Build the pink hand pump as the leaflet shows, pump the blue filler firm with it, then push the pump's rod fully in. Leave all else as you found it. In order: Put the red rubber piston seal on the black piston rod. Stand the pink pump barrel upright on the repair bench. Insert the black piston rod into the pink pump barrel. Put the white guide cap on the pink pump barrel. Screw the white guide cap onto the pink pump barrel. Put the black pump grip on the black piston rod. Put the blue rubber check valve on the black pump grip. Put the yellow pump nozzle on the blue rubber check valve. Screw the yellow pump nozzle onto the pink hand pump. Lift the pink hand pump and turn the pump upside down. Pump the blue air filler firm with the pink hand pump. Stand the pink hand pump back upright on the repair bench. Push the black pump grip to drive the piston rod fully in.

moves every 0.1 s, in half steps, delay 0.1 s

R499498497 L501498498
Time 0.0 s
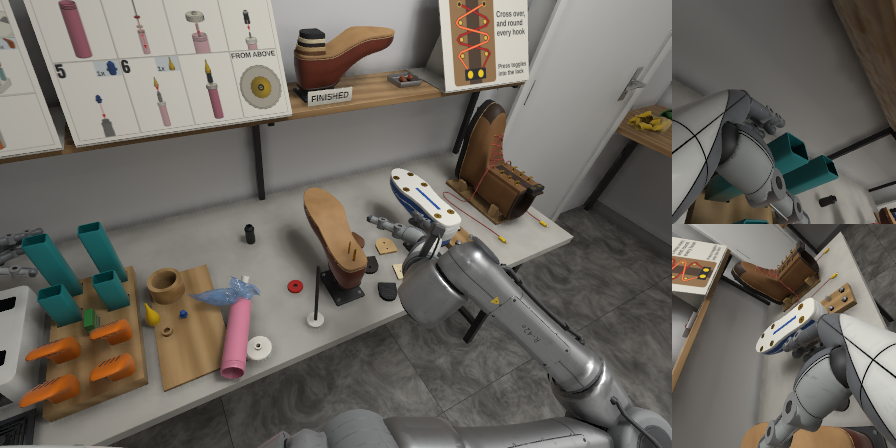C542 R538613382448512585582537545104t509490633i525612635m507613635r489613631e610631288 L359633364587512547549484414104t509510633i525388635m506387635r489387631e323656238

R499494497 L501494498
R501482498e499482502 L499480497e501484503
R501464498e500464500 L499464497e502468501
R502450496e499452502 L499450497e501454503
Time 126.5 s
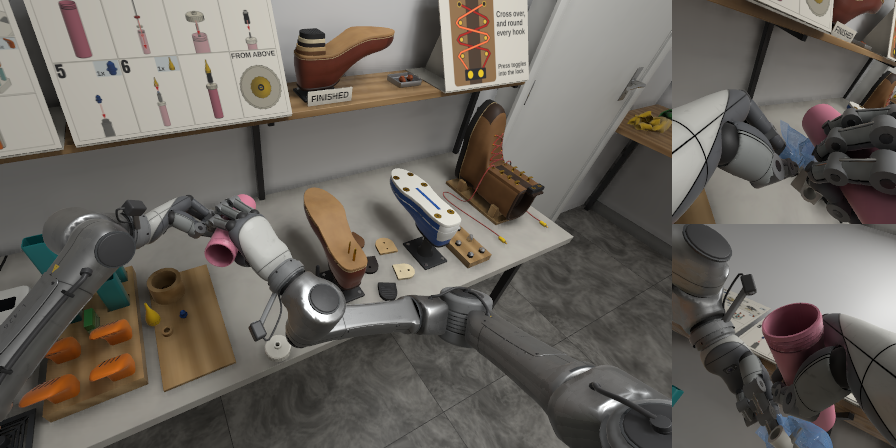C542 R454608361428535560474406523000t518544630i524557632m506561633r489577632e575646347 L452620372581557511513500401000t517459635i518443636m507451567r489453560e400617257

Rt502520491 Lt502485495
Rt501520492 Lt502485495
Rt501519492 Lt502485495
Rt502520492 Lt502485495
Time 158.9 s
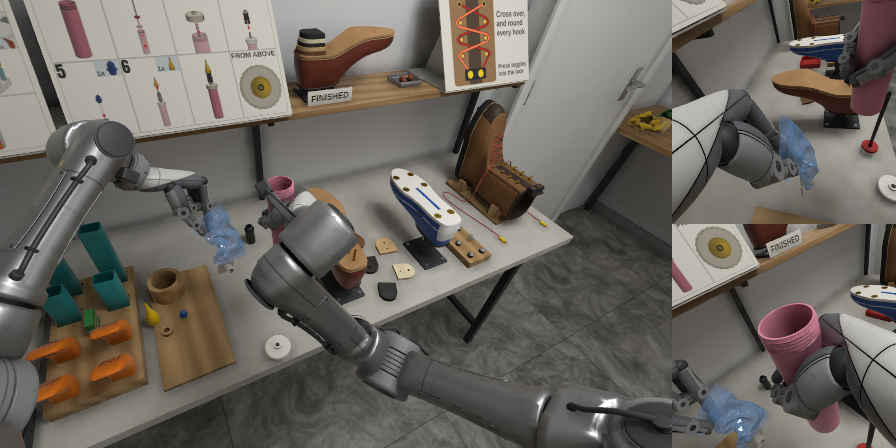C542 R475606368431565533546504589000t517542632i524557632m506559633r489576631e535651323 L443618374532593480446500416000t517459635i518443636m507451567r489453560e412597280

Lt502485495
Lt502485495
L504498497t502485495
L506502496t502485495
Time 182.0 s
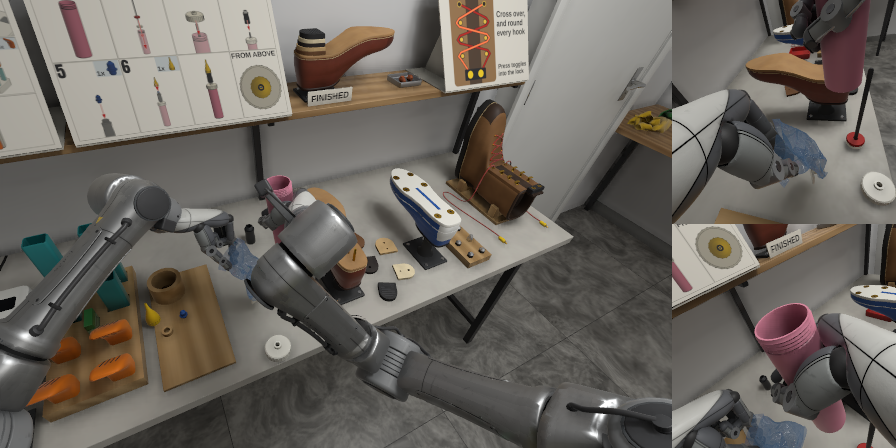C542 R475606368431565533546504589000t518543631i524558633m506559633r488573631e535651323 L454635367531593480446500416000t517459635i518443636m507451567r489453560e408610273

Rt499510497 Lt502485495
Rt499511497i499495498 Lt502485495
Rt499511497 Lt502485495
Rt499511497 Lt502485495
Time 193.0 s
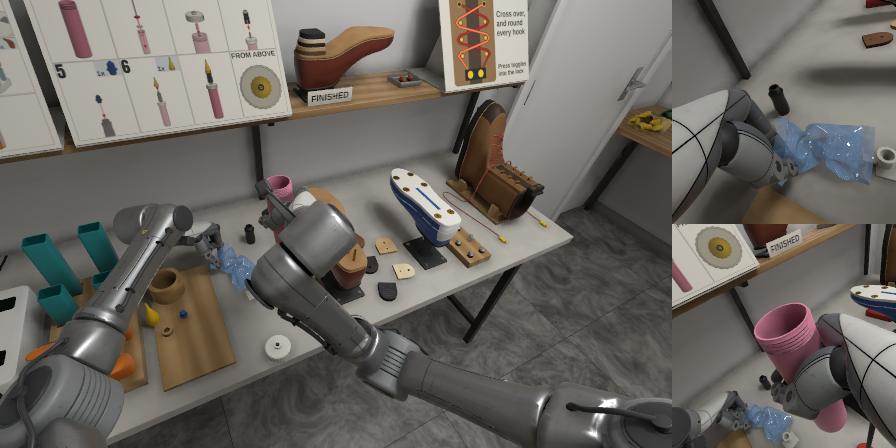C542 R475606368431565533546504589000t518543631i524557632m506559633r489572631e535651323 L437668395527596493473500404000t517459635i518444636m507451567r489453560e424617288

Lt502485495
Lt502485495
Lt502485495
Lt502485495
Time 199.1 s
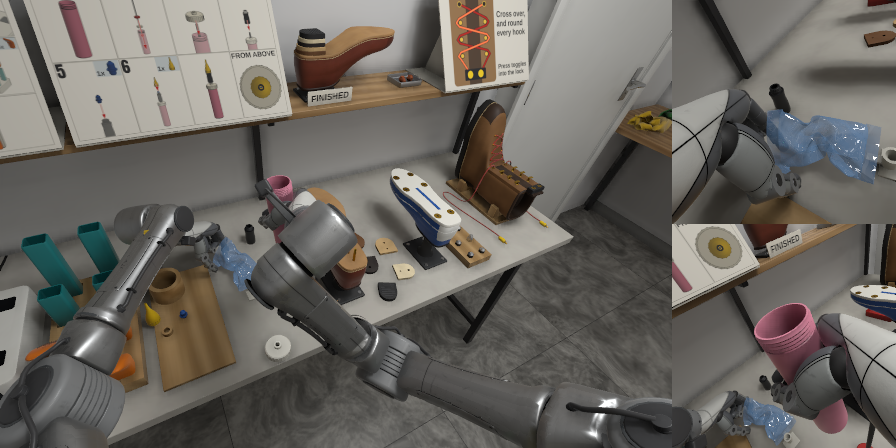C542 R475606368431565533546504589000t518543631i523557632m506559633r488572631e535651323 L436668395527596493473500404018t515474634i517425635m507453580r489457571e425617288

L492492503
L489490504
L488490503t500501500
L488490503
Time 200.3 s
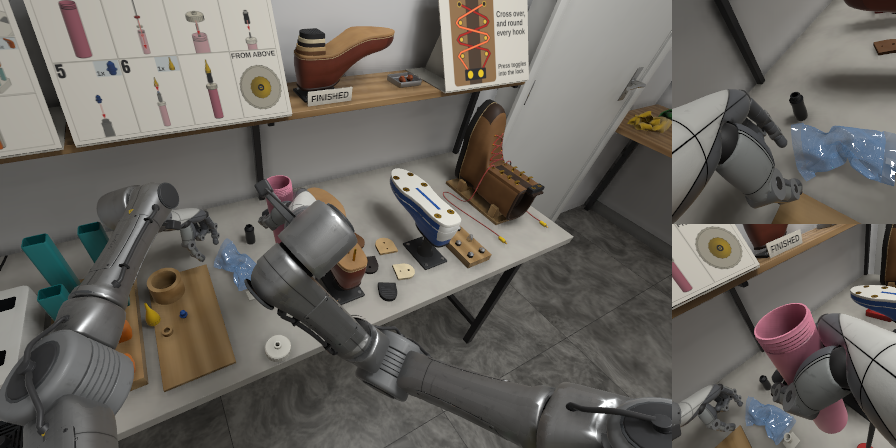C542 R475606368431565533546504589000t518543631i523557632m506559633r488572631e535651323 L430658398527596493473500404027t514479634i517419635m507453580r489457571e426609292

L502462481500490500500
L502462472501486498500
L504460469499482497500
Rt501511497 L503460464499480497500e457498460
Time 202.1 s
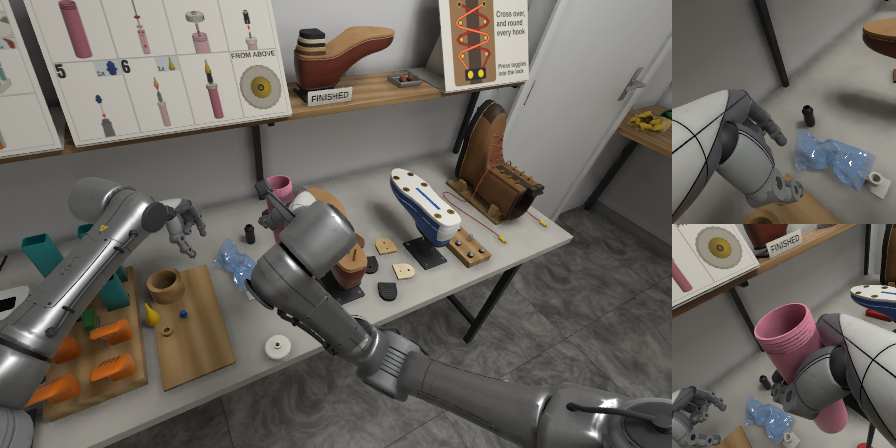C542 R475606368431565533546504589000t518543631i523557632m506559633r488572631e535651323 L430641385531595499499500400034t513484635i517413637m507454588r489457571e408609273

Rt500511496 Lt497518497i506485498m501446529
Rt500511496 Li505493499
Rt500510497 Lm501481500
Rt500510497 Li501499500
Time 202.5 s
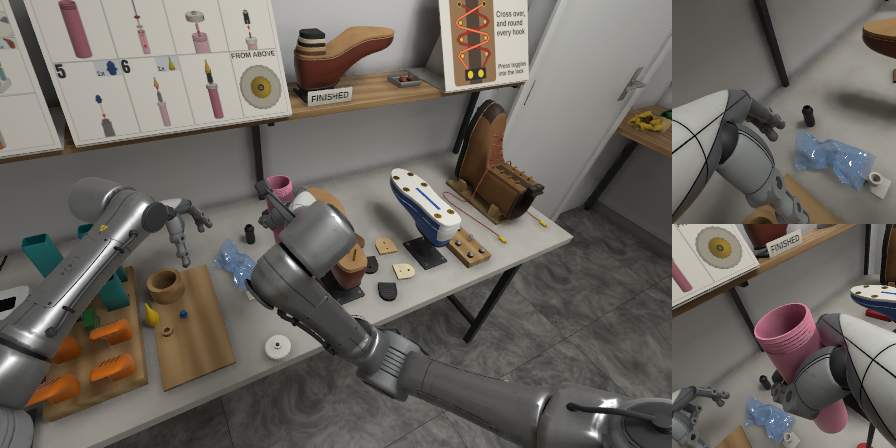C542 R475606368431565533546504589000t518543631i523557632m506559633r488572631e535651323 L430641386531595499499500400101t509509633i525388635m506396635r489457571e408609273

Rt500510497
R501500498t500511496 L502498496
R496508498500504500500t500511496i500494498 L501496487503496495500
R491524496500508500500t500511497e512508503 L502492472503494488500
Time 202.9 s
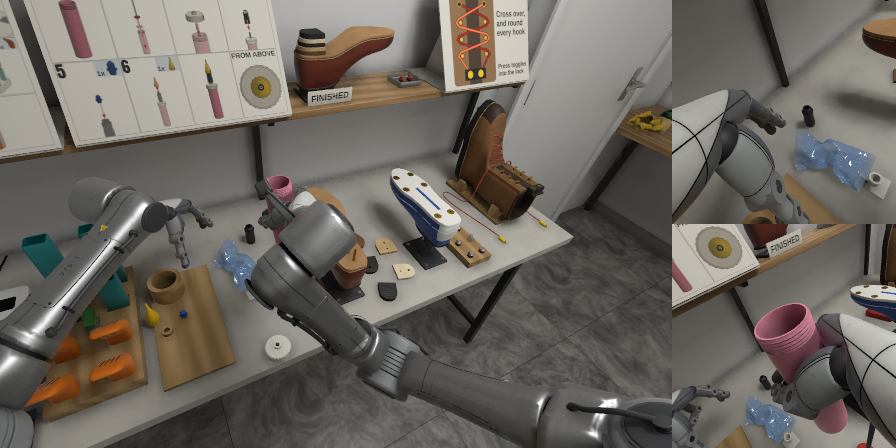C542 R474606368431565533546504589000t518543631i523557632m506559633r488572631e535651323 L430641385531595499499500400104t509510633i526388635m507388635r489457571e408609273

R479546493500514500500t500510497e524512511 L500488449507488477500
R472570494501522498500t500510497i499495499e528514511 L497484430507484466500
R468592492501530498500t500514495i499493498r500498499e523520498 L496482410509478458500
R475606493500534500500t501517494i499491497m500499500e515526483 L496480399511476452500
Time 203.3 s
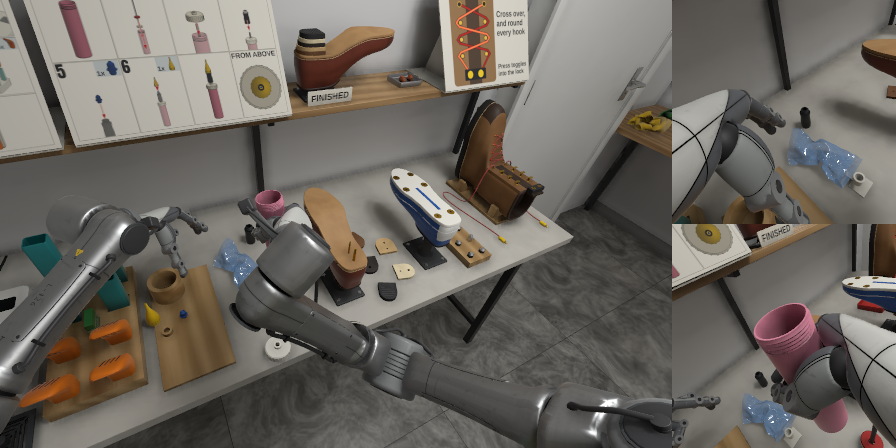C542 R470616368435565540555503583000t518543631i524557632m506559633r488572631e539653323 L431639377544589506507504400104t509510633i526388635m507388635r489457571e402614261

R491614496499534502500t501519492i498489495m500498499r500497499e520532481 L497482393513476449500
R506612501499530502500t500515495i498491497m500499500r500498500e526534481 L500482392511476448500
R520600505498524504500t500510497i499494498m500501500r500499500e532536479 L501482394511476448500
R524582505498518504500t500513495i499492497m500501500r500498500e529534476 L502482397511478448500
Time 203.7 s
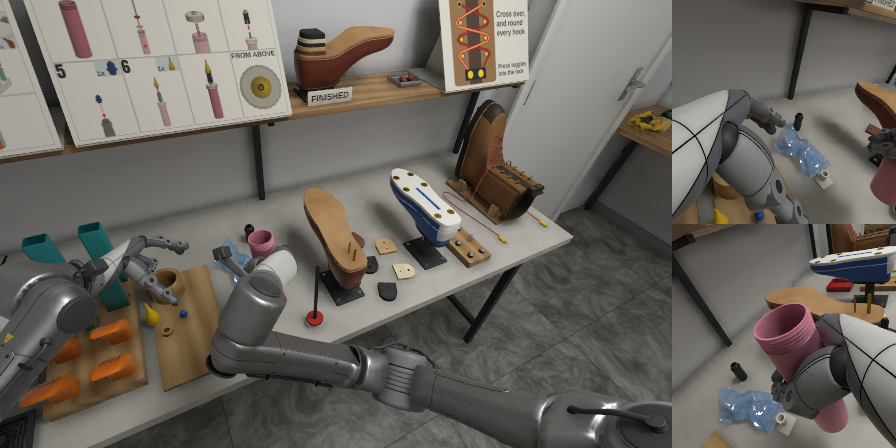C542 R468639368447564555574503568000t518544631i523557632m506558632r488572631e544660320 L430635356569569524527507404104t509510633i526388635m507388635r489457571e394624233

R521556503500512504500t500517493i499489496m500499499e522524482 L502484406511480452500
R513534501t500514495i499492497m500499500 L502488419508482460500
R508514502500502500500t499510497i499494498m500501501 L502492444505488471500
Rt499509497 L503494466504494482500
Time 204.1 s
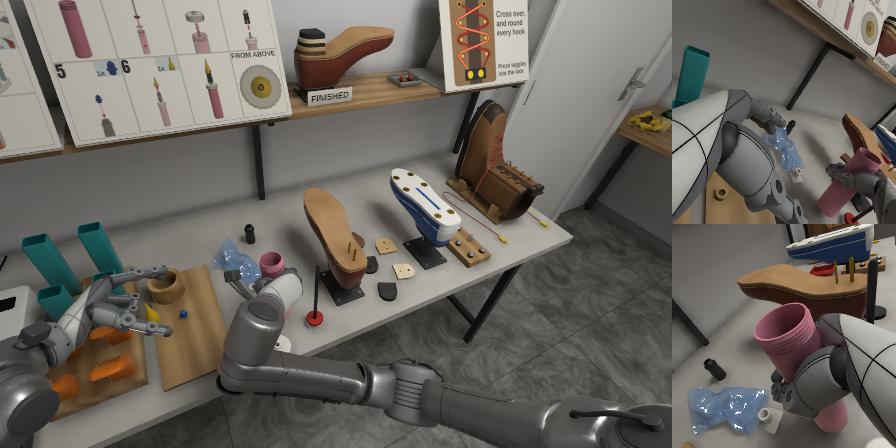C542 R471652369450562560579506561000t518544631i524557633m506558632r488572631e549665316 L431631337582542540543502410104t509510633i526388635m507388635r489457571e395631207

Rt499510497 L504496486
Rt499510497
Rt499510497
Rt500511496
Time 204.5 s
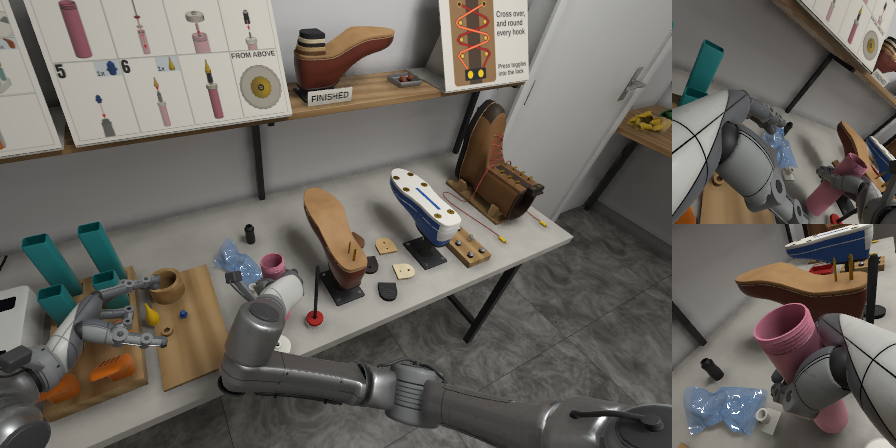C542 R471653369451563560580505560000t518543632i524557632m506559633r488571631e549666316 L431630333583534543546501411104t509510633i526388635m507388635r489457571e397632202

R501498498t500511496
R499500497501498503500t500511496
R496502498503498504500t499510497
R493504497506496507500t499510497
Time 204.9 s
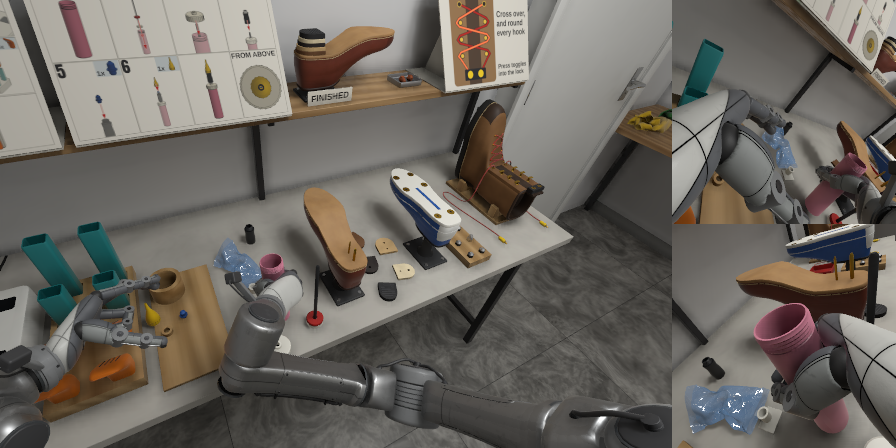C542 R471653369449562560579506561000t518543631i524557632m506559633r488571631e549666316 L431630333584534543545500411104t509510633i526388635m507388635r489457571e397632202

R489506495509492509500t499510497
R487510494509492509500t499511497
R489510495507492508500t499511496
R493508497t499511496
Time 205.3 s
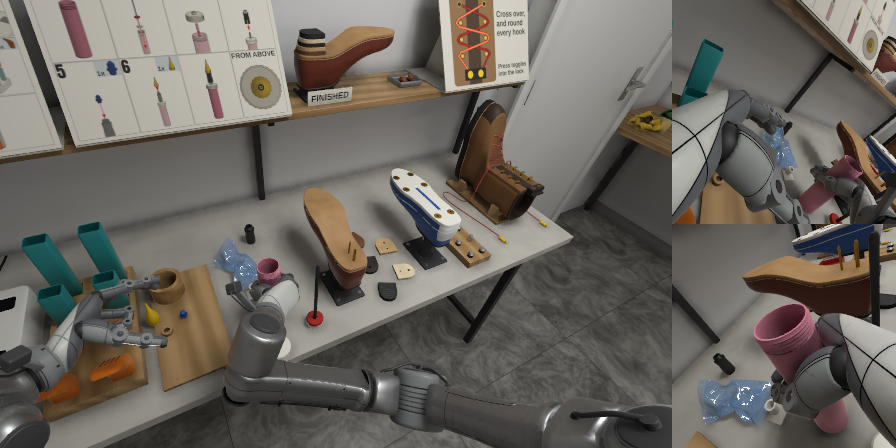C542 R468655368444556561576506565000t517543632i524557632m506559633r488571631e551667315 L431630333584534543545500411104t509510633i526388635m507388635r489457571e397632202

R499508497503498504500t499511496
R501506498t499510497
Rt499510497
Rt499510497
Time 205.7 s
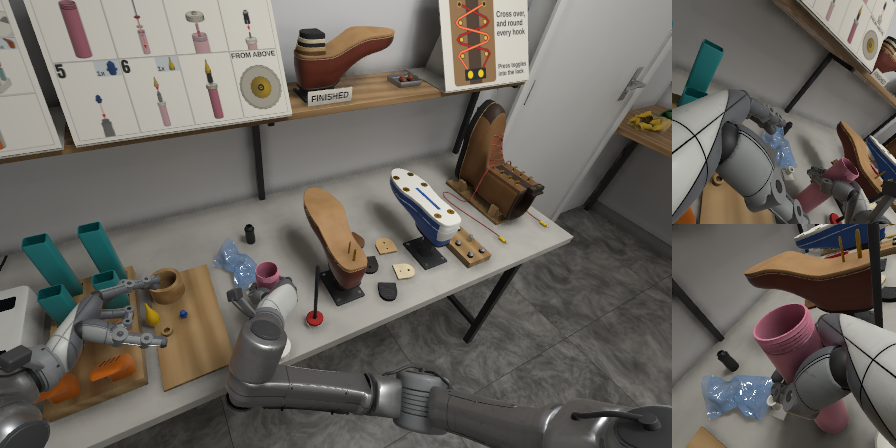C542 R467656368442554561575507566000t518543631i524557632m506559633r488571631e553669314 L431630333584534543545500411104t509510633i526388635m507388635r489457571e397632202

Rt499511497 L503498499
Rt499511497
Rt499511496
Rt500508498i500496499r500499500
Rt500502499i500499500r500499500
Rt500499500i500501500r500501500
Rm500501500
Rt500500499m500502500r500501500
Rt500500499i500501500m500502500r500502500
R503500499t500498500i500503500m500504500r500504500
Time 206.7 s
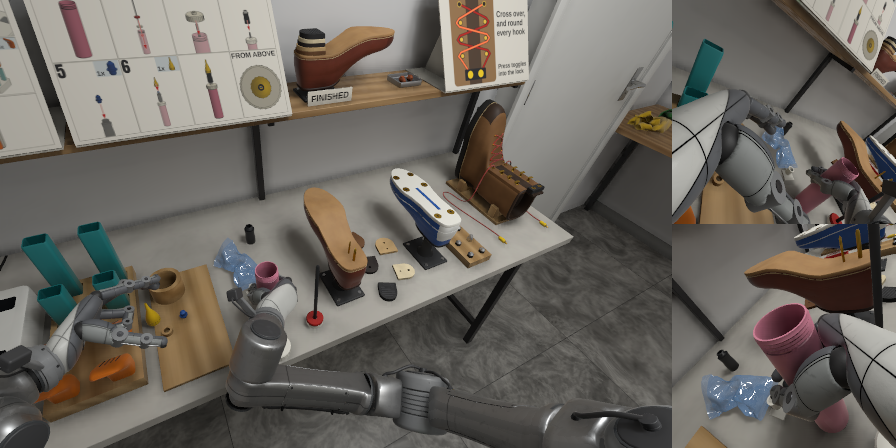C542 R467656368442554561575507566003t517540632i524559633m506560633r488572631e553669314 L431630333584534543545500411104t509510633i526388635m507388635r489457571e397632202

Rt498490502i500511501m500510501r500507500
Rt497483503i500518502m500514502r500509500
Rt497482502i501518502m500515502r500511500
Rt498485501i501514501m500514501r500511500
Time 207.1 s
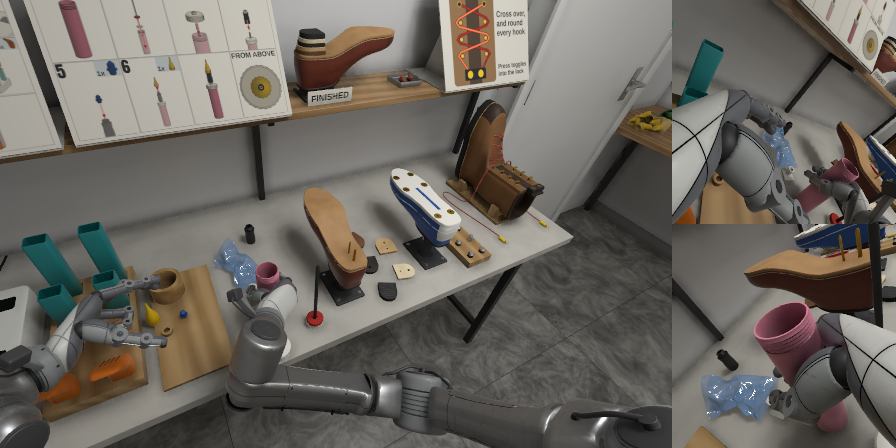C542 R467657368442554561575507566022t516532633i524569634m506570634r488579631e553669314 L431630333584534543545500411104t509510633i526388635m507388635r489457571e397632202

Rt498488500i501511501m500513501r500511500
Rt498491500i500509500m500511500r500509500
Rr500505500
Ri500503500r500501500
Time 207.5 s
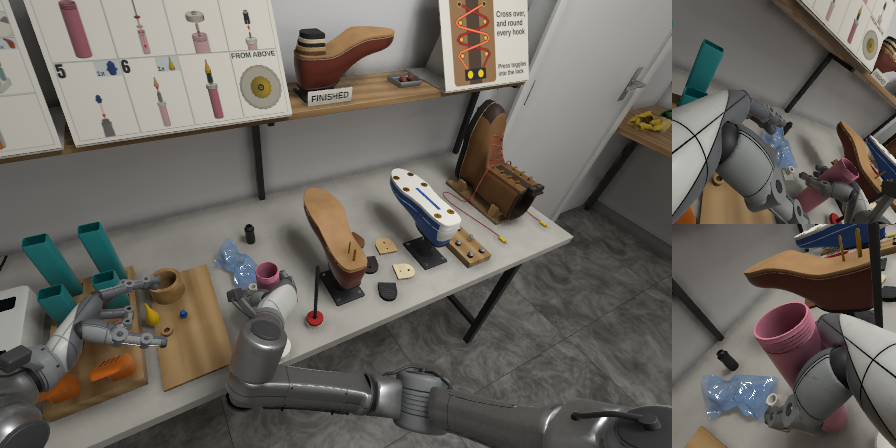C542 R467657368442554561575507566056t513515634i525586635m506587636r488593631e553669314 L431630333584534543545500411104t509510633i526388635m507388635r489457571e397632202

Rr500498500
Rt500499500i500501500
Rt499496500i500504500m500504500r500502500
R504496495
R508494493r500501500
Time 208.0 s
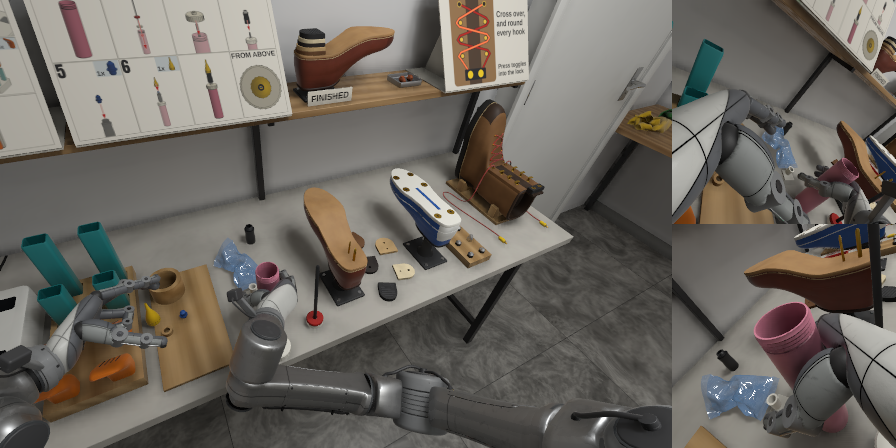C542 R467657368442554561575507566065t512510634i525591635m506592635r488594632e553669314 L431630333584534543545500411104t509510633i526388635m507388635r489457571e397632202

R511492492
R513484491
R511476490
R511462492e490490511
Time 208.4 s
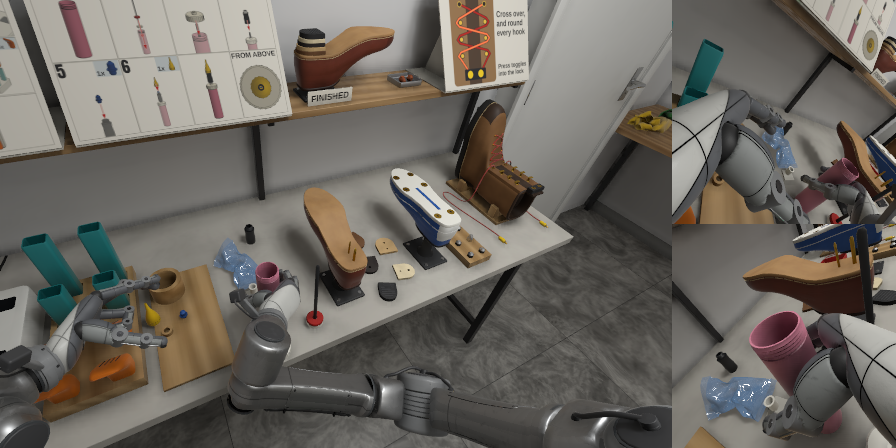C542 R469654366442554561575507566069t512508634i525593635m506594635r488595631e553669314 L431630333584534543545500411104t509510633i526388635m507388635r489457571e397632202

R508450493e485484517
R506442496e479478517
R504436495e475476517
R504434495
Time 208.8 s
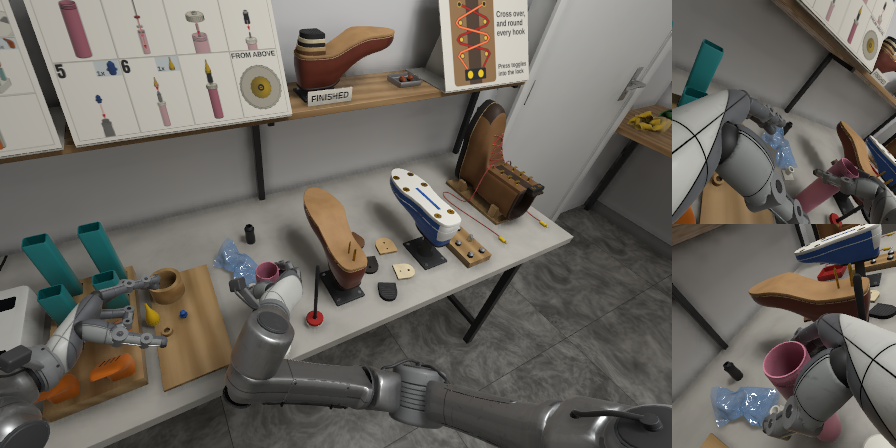C542 R470644365442554561575507566069t512508634i525593635m506594635r488595631e551666316 L431630333584534543545500411104t509510633i526388635m507388635r489457571e397632202

R507434494502500501500
R510434493505500503500
R514438489509500504500e482488500
R517440482515502507500e488494497
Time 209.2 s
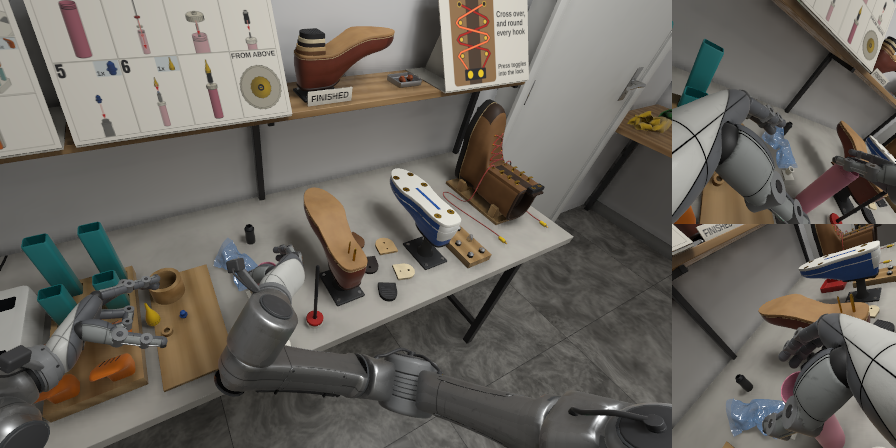C542 R471631364441552562575506566069t512508634i525593635m506594635r488595631e546662319 L431630333584534543545500411104t509510633i526388635m507388635r489457571e397632202

R521444479518502508500e496498498
R520452481519502507500e501498503
R517462483515500505500
R512474488511500505500
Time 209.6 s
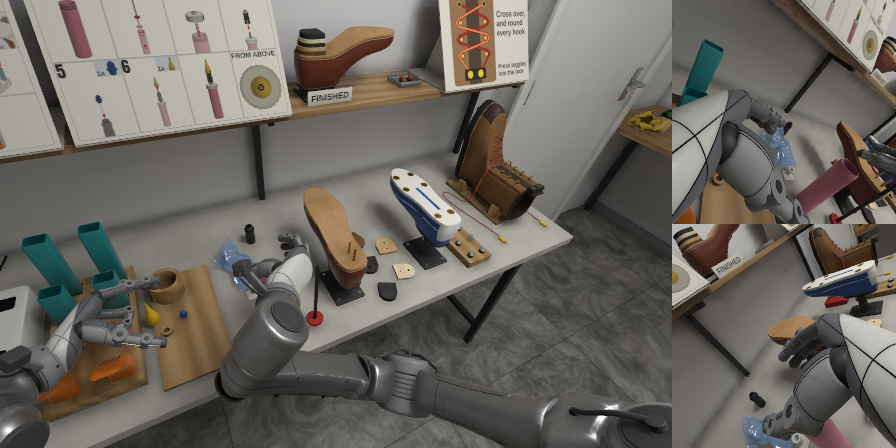C542 R475620360439542568575502566069t512508634i525593635m506594635r488595631e544661319 L431630333584534543545500411104t509510633i526388635m507388635r489457571e397632202

R510484493507500503500
R506492496
hold
hold
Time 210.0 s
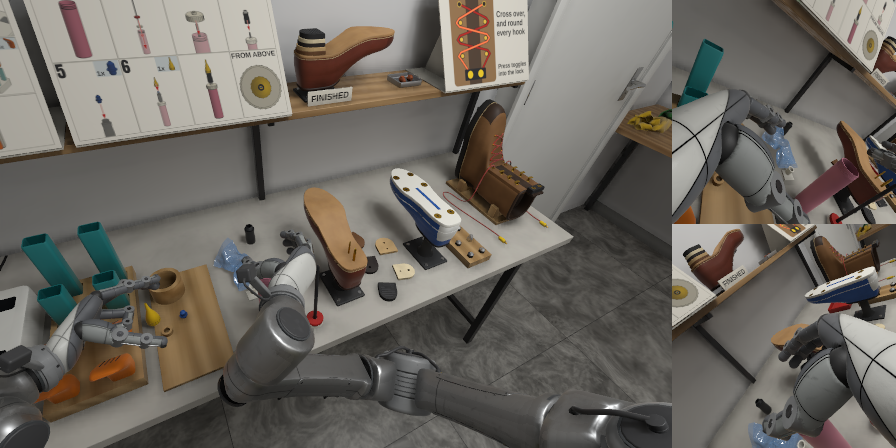C542 R476617359439538569575500566069t512508634i525593635m506594635r488595631e545661319 L431630333584534543545500411104t509510633i526388635m507388635r489457571e397632202

hold
Rt500499500i500502500
Rt499495500i500507501m500504500r500491499
Rt498488500i500512501m500510500r499465486
Rt498484499i500512500m500515500r500454464
Rt498487499i500511499m500515500r501461450
Ri500507499r502482458
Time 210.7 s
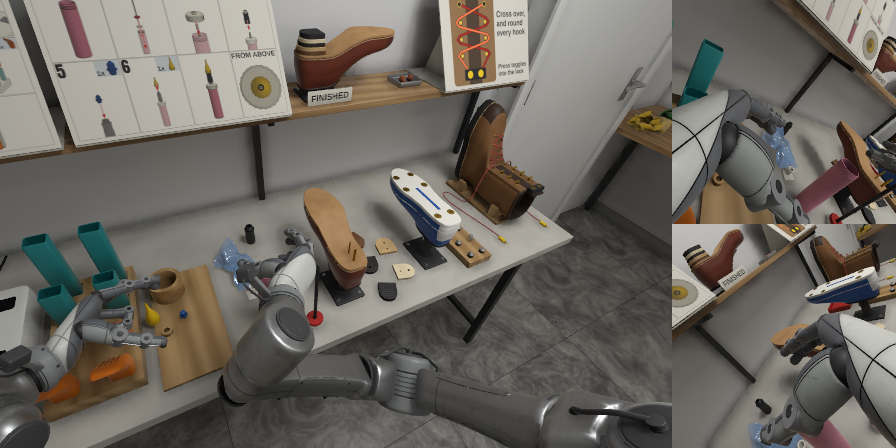C542 R476617359439538569575500566091t510497634i525605636m506603635r487560617e545661319 L431630333584534543545500411104t509510633i526388635m507388635r489457571e397632202

hold
hold
R503498499502500501500t500502501r500501495
R509498495505500503500t501505501i500497500m500496500e507508494
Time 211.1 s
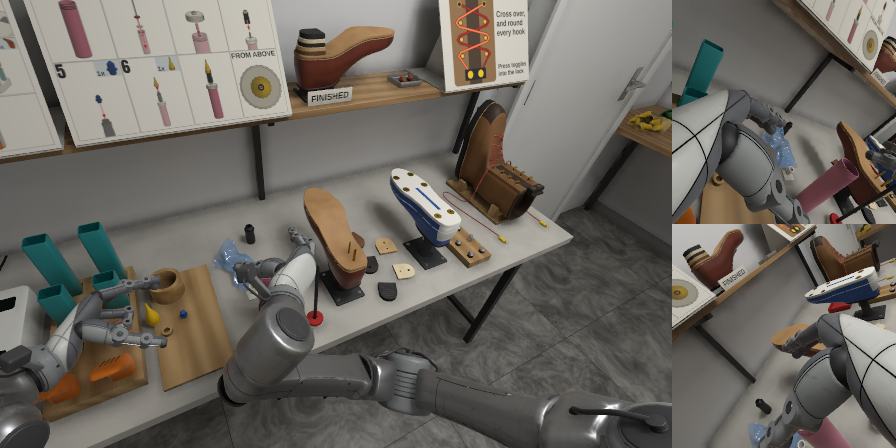C542 R476617359439538569575500566104t509490633i525612635m506613635r489542575e545661319 L431630333584534543545500411104t509510633i526388635m507388635r489457571e397632202

R518496491512500503500t501508501i500494500m500493500e517520488
R530494483523500507500t502510500i500491500m500490500e535532486
R544494476535500510500t501507500i501493499m500489500
R560500466534504516500i501493499m500489500e569542488
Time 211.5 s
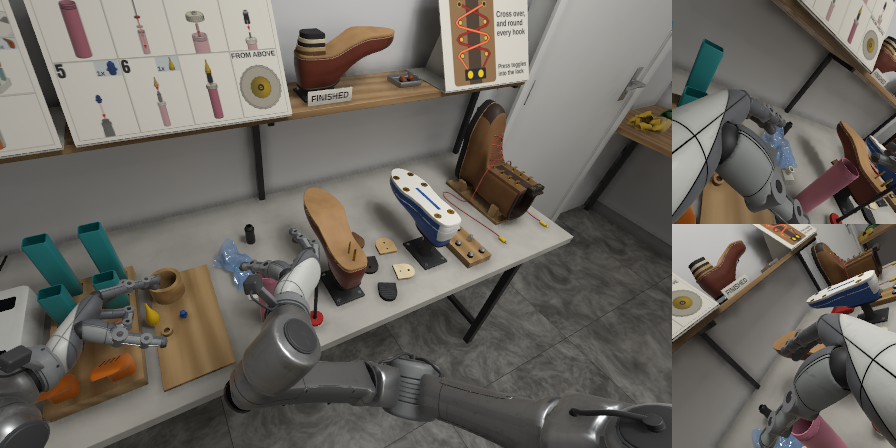C542 R479616357438530572575496566091t510498635i525604636m506606635r489544571e548664318 L431630333584534543545500411104t509510633i526388635m507388635r489457571e397632202

R573510461528508520500t501502499i500492500m500489500e566552462
R581530463516510523500t501506500i500491500m500489500
R582550472505510522500t502509500i500490500m500489500
R575562491501506516500t502510500i500489500m500489500
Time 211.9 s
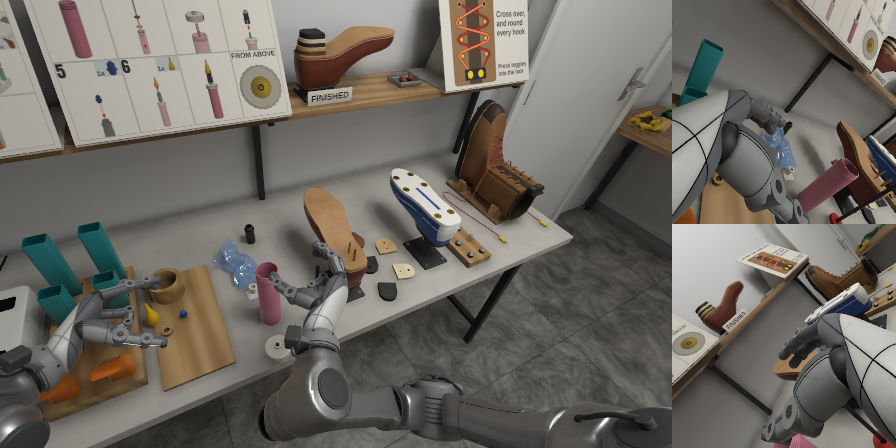C542 R494619350439506579579495561070t511505634i526592636m506590635r489544571e567677309 L431630333584534543545500411104t509510633i526388635m507388635r489457571e397632202

R565566504500502509500t502510500i500489500m500489500e595528476
R547552509500500504500t502510500i500489500m500489500e576516489
R530534507t502510500i500493500m500495500e549508494
R514516504499500502500t502510500i500495500m500496500
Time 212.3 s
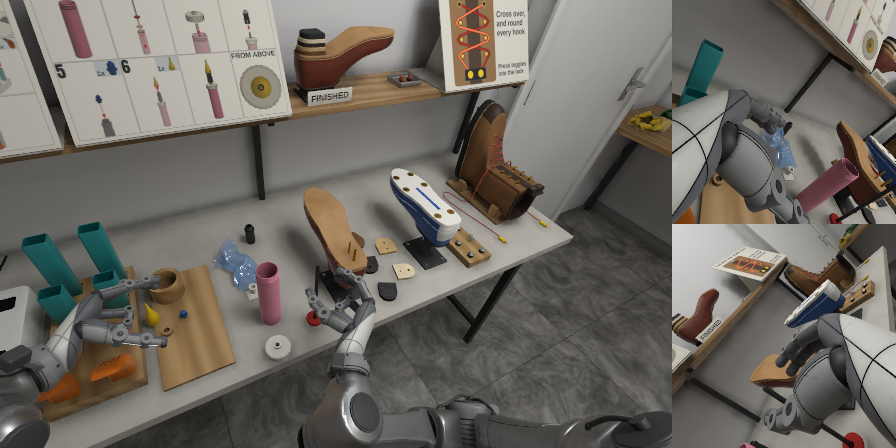C542 R505630350440503580580499560047t513516634i526580636m506578635r489544571e581681306 L431630333584534543545500411104t509510633i526388635m507388635r489457571e397632202

Rt500501500
Rt500510498i499492499m500492498r500500498
Rt500501500i500498500m500499500r500500501
Rt501504500r500500501
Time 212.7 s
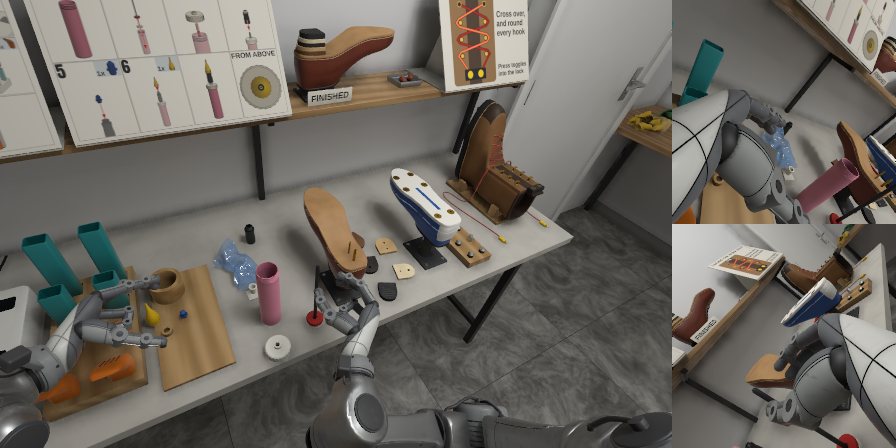C542 R507632351440502580580500560034t514524634i525574635m506573635r489544571e584681305 L431630333584534543545500411104t509510633i526388635m507388635r489457571e397632202

R498498504t500507499i500497499m500499499r500500499
R493498510498500499500t500501500i500501500m500502500r500500499
R484500519r501500500
R478500527r500500501
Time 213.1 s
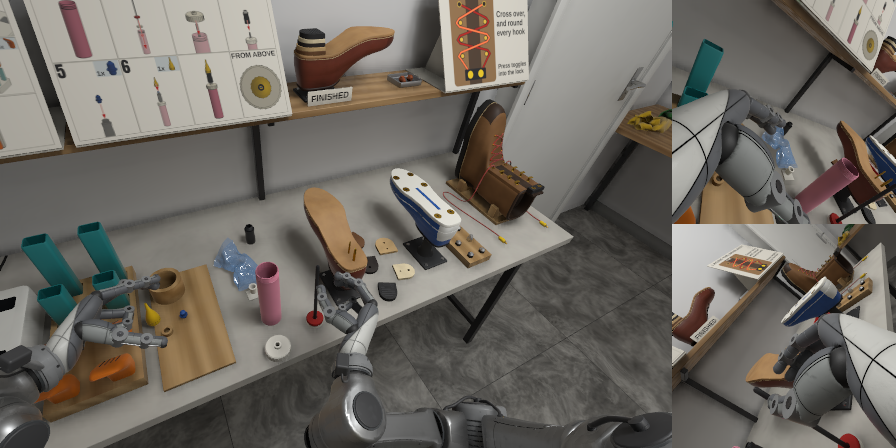C542 R506632352440503580580500560024t515531633i525571635m506571634r489544570e583681306 L431630333584534543545500411104t509510633i526388635m507388635r489457571e397632202

R477500531e484490521
R481498526
R489498519
R496500509
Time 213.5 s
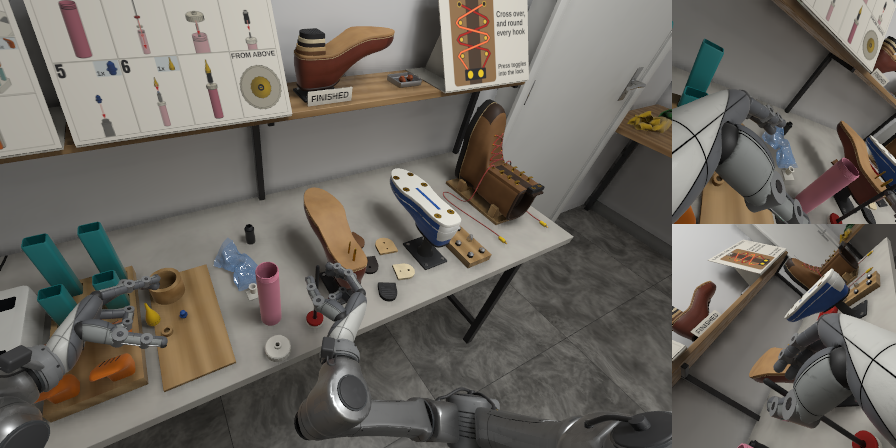C542 R501632358440503580580500560030t515528634i525574635m506574635r489544571e580679309 L431630333584534543545500411104t509510633i526388635m507388635r489457571e397632202

R499498502
hold
R503498499
Rt500501500i500499500m500499500
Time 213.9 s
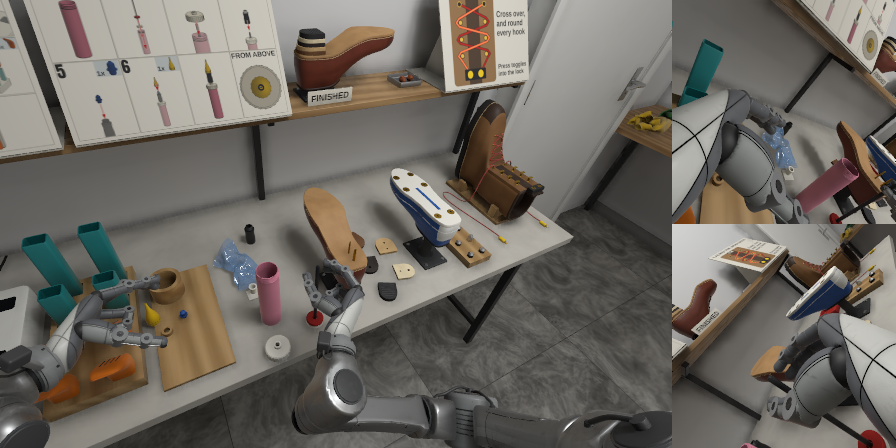C542 R500632359440503580580500560030t515528634i525574635m506574635r489544571e579679309 L431630333584534543545500411104t509510633i526388635m507388635r489457571e397632202

Rt501504500i500495500m500496500
hold
Rt501504500i500495500m500496500
Rt500503500i500495500m500496500
Rt500503500i500495500m500496500
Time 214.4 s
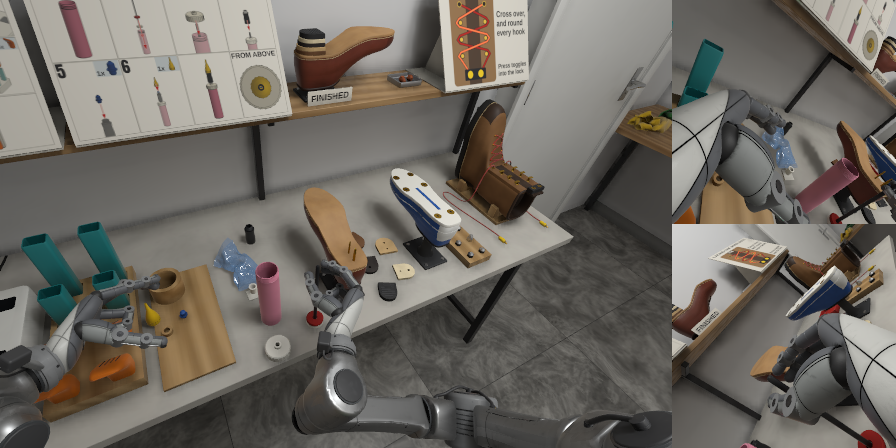C542 R500632359440503580580500560021t516532634i525568635m506570635r489544571e579679309 L431630333584534543545500411104t509510633i526388635m507388635r489457571e397632202

Rt500503500i500495500m500496500
Rt500503500i500495500m500496500
Rt500503500i500495500m500496500
Rt500503500i500495500m500495500
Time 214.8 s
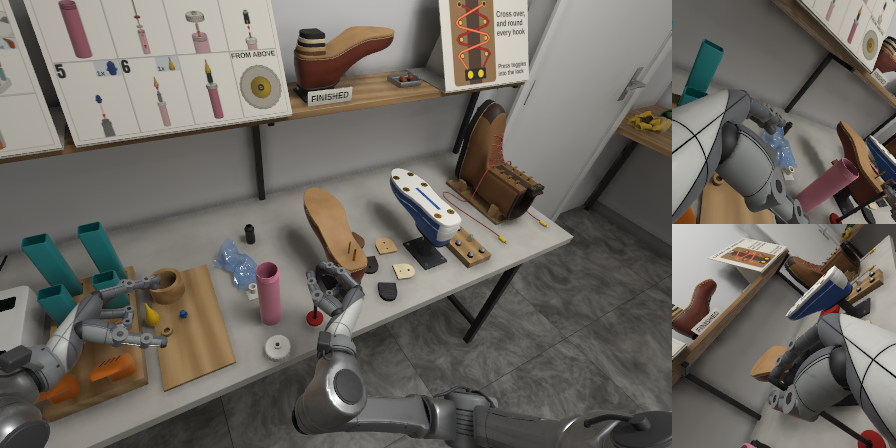C542 R500632359440503580580500560012t516535634i526562636m506564635r489544571e579679309 L431630333584534543545500411104t509510633i526388635m507388635r489457571e397632202

Rt500503500i500494500m500495500
Rt500503501i500495500m500495500
Rt500499500i500499499m500495500
Rt500501500i499497499m501500500
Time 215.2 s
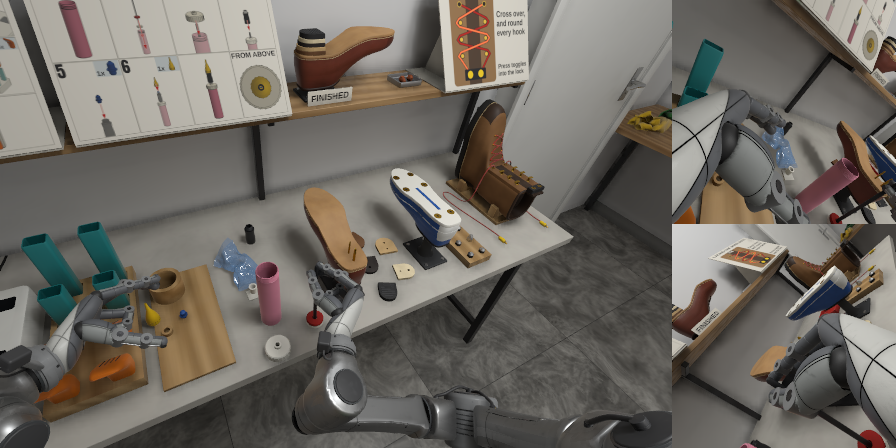C542 R500632359440503580580500560005t516537635i526557636m506559635r489544571e579679309 L431630333584534543545500411104t509510633i526388635m507388635r489457571e397632202

Rt501511497i498494498m500497498r500500499
Rt502520493i498490497m500494496r500500497
Rt503524491i497487495m499491495
Rt502522491m499491495r500500497
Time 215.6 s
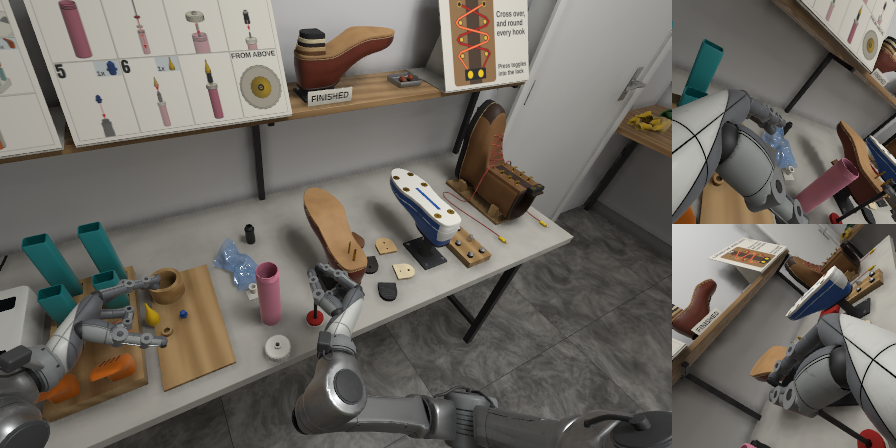C542 R500632359440503580580500560002t517539634i526556636m507558635r489544569e579679309 L431630333584534543545500411104t509510633i526388635m507388635r489457571e397632202

Rt502522492i496486495m499490495r500500497
Rt502521492r500500497
Rt502522492r500500497
Rt502522491r500501497
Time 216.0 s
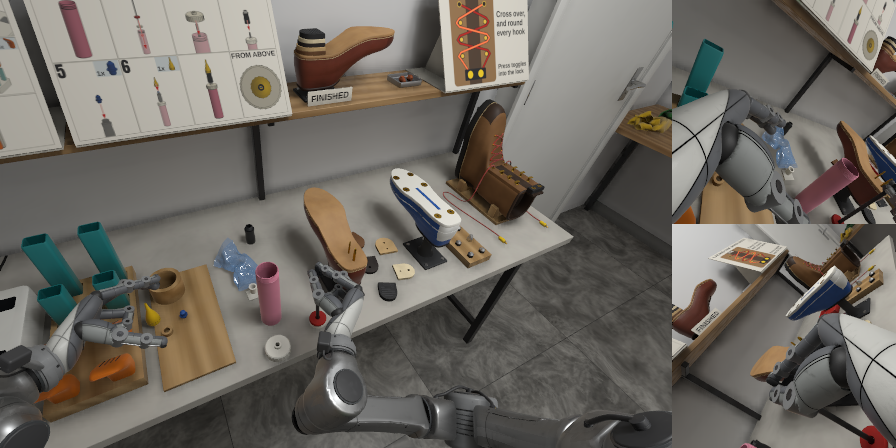C542 R500632359440503580580500560001t517539634i526555636m507557635r489544566e579679309 L431630333584534543545500411104t509510633i526388635m507388635r489457571e397632202

R503494499t502523491r500501497
R503486499t502523491i496488495r500501497
R503470499500498500500t502523491
R501454498499494502500t502523491r500501498e481488518
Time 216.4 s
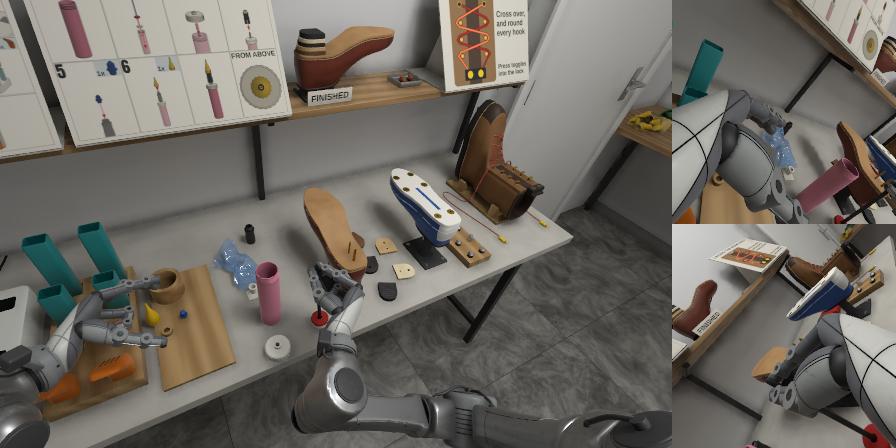C542 R500630359440503580580500560001t517539634i525555636m507557635r489545562e578679310 L431630333584534543545500411104t509510633i526388635m507388635r489457571e397632202

R498432495498488504500t502523491e474480528
R496414494498482504500t502522492r500502499e467476533
R489398495499472502500t502522492e464468543
R484392501502466501500t502522492e468458554
